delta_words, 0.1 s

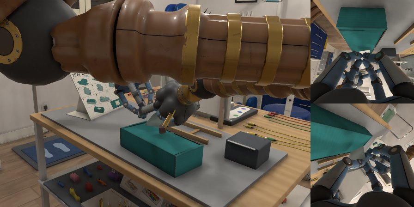R 22 304 895, -38 54 75, -25 -84 49, 0, tips 0 -1 174, 55 0 179, -1 14 177, -140 0 161. L -32 328 999, 44 71 -55, 19 53 83, 8, tips 0 14 179, 14 0 179, 0 -14 179, -14 0 179. Base. Camera 1308, 1 29 96, 100 -3 0

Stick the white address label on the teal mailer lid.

R left 2 down 22 away 6 tipnear 1 tipright 1t500503498i501500501m501494497r501500500 L right 13 down 6 near 13 tipaway 0 close 1t500500500i500500500m500500500r500500500 B500500500
